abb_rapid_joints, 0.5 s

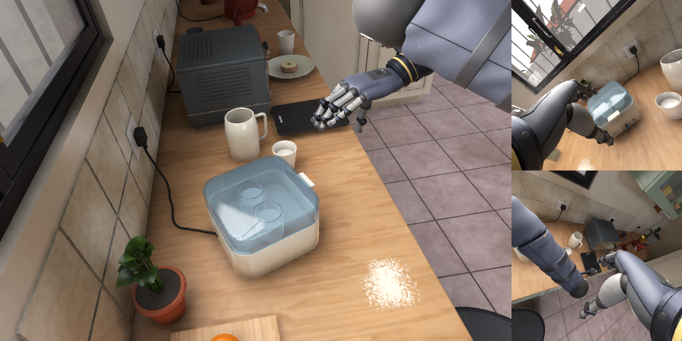R joints 137 25 -81 112 -76 99 -92, 373 -25 1390, 0 0 -100, 100 0 0, 96, tips 15 -12 123, 21 106 124, 4 106 125, -13 107 122, -28 104 102. L joints 110 3 -120 105 72 -115 149, 511 99 1119, 27 38 -88, -51 -72 -47, 95, tips 15 8 124, 21 -100 126, 4 -102 125, -13 -102 122, -27 -99 105. Torso joints 800. Camera 230 655 1548, 52 -54 -66, -78 -61 -11
T_ROB_R: MoveAbsJ [137.3,24.8,-81.2,111.5,-76.4,98.6,-91.5], vmax, fine, tool0;
T_ROB_R: g_MoveTo 96.0;
T_ROB_R: Set_thumb [14.9,-12.0,123.1];
T_ROB_R: Set_index [21.1,105.6,124.2];
T_ROB_R: Set_middle [3.9,106.3,125.3];
T_ROB_R: Set_ring [-12.6,106.7,121.6];
T_ROB_R: Set_little [-28.2,104.3,102.2];
T_ROB_L: MoveAbsJ [109.7,2.9,-119.9,104.7,71.6,-115.1,149.4], vmax, fine, tool0;
T_ROB_L: g_MoveTo 94.5;
T_ROB_L: Set_thumb [15.1,8.4,124.1];
T_ROB_L: Set_index [21.0,-100.2,126.0];
T_ROB_L: Set_middle [4.0,-101.9,125.3];
T_ROB_L: Set_ring [-12.5,-101.7,121.9];
T_ROB_L: Set_little [-27.3,-99.1,105.0];
Set_torso [799.5];

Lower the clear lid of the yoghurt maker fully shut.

Stop;
